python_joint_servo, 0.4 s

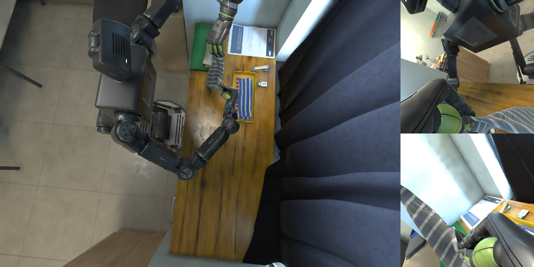R joints 56 26 -54 91 -67 54 -155, 438 74 986, -63 70 -34, 75 67 -1, 0, tips 14 41 124, 21 50 126, 3 51 127, -12 47 122, -27 49 109. L joints 117 50 -87 91 148 -91 -87, 398 156 1148, 22 -26 -94, 69 72 -4, 0, tips 12 -39 125, 19 -48 125, 5 -49 125, -13 -47 122, -28 -49 109. Torso joints 355. Base. Camera 367 -360 1922, -2 20 -98, 100 8 0
right.servo_j([0.982, 0.449, -0.937, 1.584, -1.176, 0.946, -2.705])
right.gripper.move(0.000)
right.move_thumb(0.014, 0.041, 0.124)
right.move_index(0.021, 0.050, 0.126)
right.move_middle(0.003, 0.051, 0.127)
right.move_ring(-0.012, 0.047, 0.122)
right.move_little(-0.027, 0.049, 0.109)
left.servo_j([2.048, 0.874, -1.526, 1.593, 2.578, -1.583, -1.511])
left.gripper.move(0.000)
left.move_thumb(0.012, -0.039, 0.125)
left.move_index(0.019, -0.048, 0.125)
left.move_middle(0.005, -0.049, 0.125)
left.move_ring(-0.013, -0.047, 0.122)
left.move_little(-0.028, -0.049, 0.109)
torso.move(0.355)
base.move(0.000, 0.000, 0.000)

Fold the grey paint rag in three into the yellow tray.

right.servo_j([1.091, 0.556, -0.976, 1.709, -1.301, 0.962, -2.578])
right.move_thumb(0.017, 0.063, 0.114)
right.move_index(0.020, 0.036, 0.119)
right.move_middle(0.005, 0.043, 0.122)
right.move_ring(-0.012, 0.048, 0.122)
left.servo_j([2.075, 0.877, -1.595, 1.596, 2.536, -1.548, -1.300])
left.move_thumb(0.018, -0.065, 0.115)
left.move_index(0.019, -0.037, 0.120)
left.move_middle(0.005, -0.043, 0.122)
